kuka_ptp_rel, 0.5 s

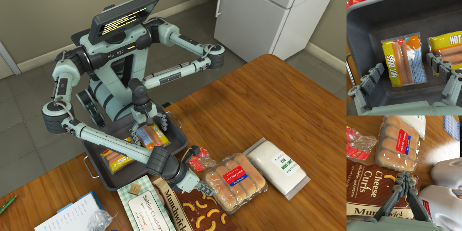R joints 106 25 -104 57 -59 55 -66, 795 -64 120, 41 50 -77, 90 -9 42, 0. L joints 98 11 -87 107 83 -94 95, 469 -79 34, 26 0 -96, 0 -100 0, 114. Torso joints 210. Camera 949 -319 881, -49 35 -80, 58 81 1

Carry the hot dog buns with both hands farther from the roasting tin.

R: PTP_REL {A1 0.01, A2 -0.07, A3 0.04, A4 -0.18, A5 0.05, A6 0.12, A7 -0.07}
L: PTP_REL {A1 5.24, A2 4.15, A3 6.12, A4 -5.12, A5 6.42, A6 -3.32, A7 -3.13}
L: GRIP(91.0)
SET_torso({t1 -0.9})
